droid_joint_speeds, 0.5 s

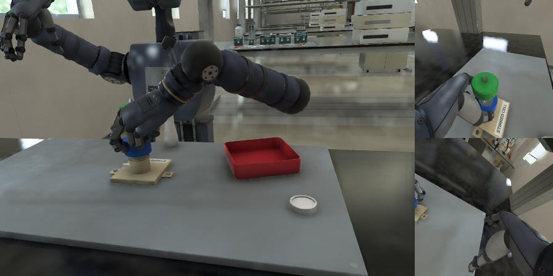R joints 126 27 -83 92 -91 97 -115, 518 -71 261, 0 0 -100, 100 0 0, 96, tips 15 -12 123, 21 106 124, 4 106 125, -13 107 122, -28 104 102. L joints 78 52 -56 84 111 -78 5, 562 205 81, -32 -42 -85, -80 60 1, 48, tips 14 -14 124, 24 -77 125, 6 -78 125, -10 -40 61, -21 -39 55. Torso joints 661. Camera 1058 588 301, -86 -38 -35, -39 92 -6

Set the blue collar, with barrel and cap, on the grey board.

[0.00, 0.00, 0.00, 0.00, 0.00, 0.00, 0.00, 0.00, 0.000, 0.000, 0.000, 0.000, 0.000, 0.000, 0.000, 0.000, 0.000, 0.000, 0.000, 0.000, 0.000, 0.000, 0.000, 0.05, 0.36, -0.17, 0.96, -1.21, 0.35, 2.16, 0.65, -0.002, 0.033, 0.010, 0.002, -0.014, 0.004, 0.001, -0.014, 0.005, 0.000, -0.002, -0.006, -0.001, -0.002, -0.005, 0.000]
